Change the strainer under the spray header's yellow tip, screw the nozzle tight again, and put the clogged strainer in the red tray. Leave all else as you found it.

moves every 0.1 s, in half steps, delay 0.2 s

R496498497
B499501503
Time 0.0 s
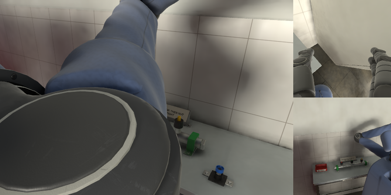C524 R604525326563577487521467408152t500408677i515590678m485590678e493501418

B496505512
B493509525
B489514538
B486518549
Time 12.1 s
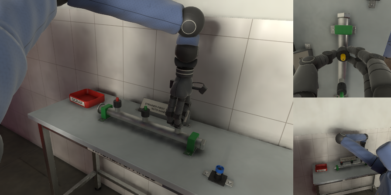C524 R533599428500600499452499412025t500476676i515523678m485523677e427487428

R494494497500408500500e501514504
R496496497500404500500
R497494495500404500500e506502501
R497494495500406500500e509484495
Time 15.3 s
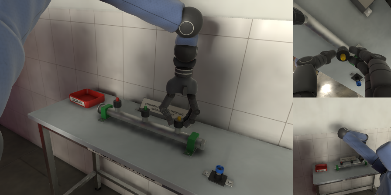C524 R532599428500600499600500498034t500471676i515528678m485528678e430471421

R500496498502600500500
R500498498500600498500e522472485
R498496500500600498500t500499500
R498494500500602500500
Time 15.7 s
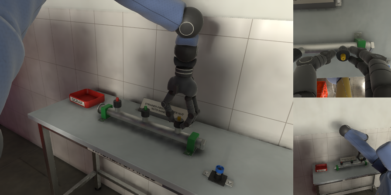C524 R532599428500600500573500432034t500471676i515528678m485528678e433465418

R500496498500600500500e529474484
R502496498500596498500
R501498496500592498500
R499496496500592500500e519492495
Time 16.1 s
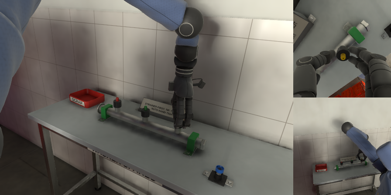C524 R532598428499600500507500400036t500470676i515528678m485529678e437457414

R499496496500594500500
R500496498500598500500
R500496498500600500500e532472479
R499496496500602500500
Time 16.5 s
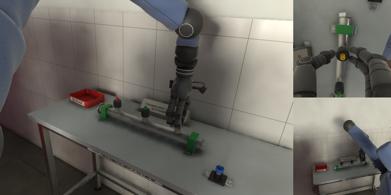C524 R533599428499600500442499419036t500470676i515528678m485529678e440453411

R499496496500602500500
R499496496500600498500e532474479
R499498496500600498500
R499496496500600500500
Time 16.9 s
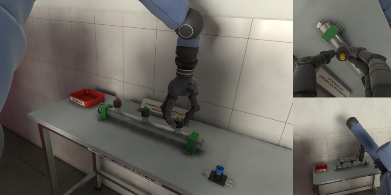C524 R533598428499600500402499481036t500470676i515528678m485529678e446446405

R497496495500600500500
R498496498500600500500e536478475
R496496497500600500500
R497496495500602500500
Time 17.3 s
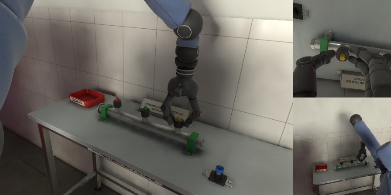C524 R533598427499600500410499544036t500470676i515528678m485529678e451439399

R496496497500588500500e536484479
R498498498500552500500
hold
R498496498
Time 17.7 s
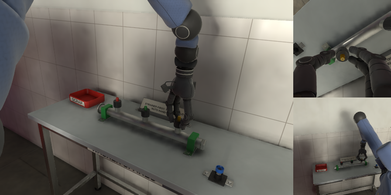C524 R533598427500600500470500595036t500470676i515528678m485529678e458434393

hold
hold
R499496496500498498500t500501500i500498500m500499500
R501498496500496498500t500504500i500495500m500495500
